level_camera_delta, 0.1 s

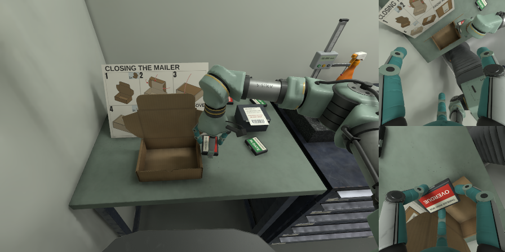R 71 469 391, 0 100 0, -91 0 -42, 60, tips 0 -38 146, 32 19 146, -34 20 146. L -108 28 394, 0 100 0, 100 0 2, 142, tips 0 82 147, 71 -41 147, -71 -41 147. Base. Camera 571, 0 69 72, 100 0 0

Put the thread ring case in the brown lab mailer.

R446486500500492500485t500510498i490494497m512490496 L500500500500500500500
